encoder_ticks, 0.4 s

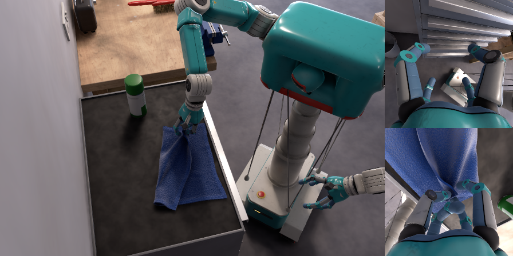R joints 118 61 -121 96 109 -62 168, 527 -296 1025, 18 -10 -98, -52 -86 0, 2, tips 0 -3 120, 28 0 123, 0 12 122, 18 0 80. L joints 63 66 -64 104 -72 41 -51, 506 162 971, 24 -70 -67, -10 -70 70, 91, tips 0 52 123, 52 0 123, 0 -52 123, -52 0 123. Torso joints 445. Camera 1237 147 2109, -53 -31 -79, -51 86 0
3394,2737,671,3136,3286,1344,3958,2,0,-3,120,28,0,123,0,12,122,18,0,80,2763,2800,1319,3231,1223,2512,1467,91,0,52,123,52,0,123,0,-52,123,-52,0,123,445

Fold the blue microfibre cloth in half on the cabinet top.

3410,2791,647,3266,3271,1370,4008,0,0,4,115,29,0,123,0,2,117,18,0,80,2761,2799,1319,3230,1223,2511,1466,91,0,52,123,52,0,123,0,-52,123,-51,0,123,446
